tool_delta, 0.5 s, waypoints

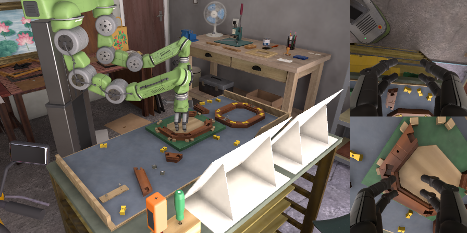R 22 674 1208, 2 100 9, 15 -9 98, 52, tips 18 -34 147, 18 34 147, -18 33 147, -18 -34 147. L 45 648 1681, 1 100 4, 69 -3 72, 47, tips 18 32 147, 18 -31 147, -18 -31 147, -18 31 147. Base. Camera 1633, -1 46 89, 100 2 0

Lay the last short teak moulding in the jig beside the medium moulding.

R514324486501500508501t500500501i500500500m500500500r500500500 L327436509503497526501t500500500i500500500m500500500r500500500 B500500500
